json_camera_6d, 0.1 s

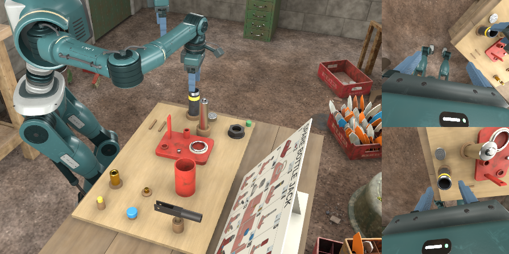R 12 -151 1297, -1 79 61, -24 59 -77, 62. L -104 -357 1348, 0 79 61, 17 60 -78, 110. Base. Camera 828, 0 -79 -61
{"right": {"position": [0.012, -0.151, 1.297], "rotation": [0.971, 0.153, -0.184, -0.239, 0.591, -0.771], "gripper": 0.062}, "left": {"position": [-0.104, -0.357, 1.348], "rotation": [0.985, -0.103, 0.136, 0.171, 0.602, -0.780], "gripper": 0.110}, "base": [0.000, 0.000, 0.000]}

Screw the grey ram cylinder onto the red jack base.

{"right": {"position": [0.012, -0.148, 1.301], "rotation": [0.971, 0.147, -0.188, -0.239, 0.595, -0.768], "gripper": 0.062}, "left": {"position": [-0.104, -0.357, 1.348], "rotation": [0.985, -0.103, 0.136, 0.171, 0.602, -0.780], "gripper": 0.110}, "base": [0.000, 0.000, 0.000]}
